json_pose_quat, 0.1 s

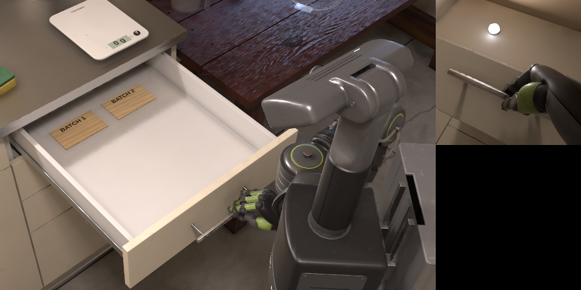R 171 -258 31, 88 -22 -42, 34 -34 88, 0, tips 14 46 112, 25 66 113, 9 58 115, -11 57 109, -28 73 99. Camera 270 603 1189, -3 -68 -74, -100 -2 6
{"arm": {"position": [0.171, -0.258, 0.031], "rotation": [0.380, 0.723, 0.433, 0.381], "gripper": 0.000, "thumb": [0.014, 0.046, 0.112], "index": [0.025, 0.066, 0.113], "middle": [0.009, 0.058, 0.115], "ring": [-0.011, 0.057, 0.109], "little": [-0.028, 0.073, 0.099]}}

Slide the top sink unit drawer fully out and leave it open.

{"arm": {"position": [0.163, -0.253, 0.037], "rotation": [0.381, 0.721, 0.434, 0.382], "thumb": [0.025, 0.089, 0.082], "index": [0.023, 0.051, 0.109], "middle": [0.005, 0.044, 0.108], "ring": [-0.011, 0.057, 0.110], "little": [-0.027, 0.073, 0.099]}}
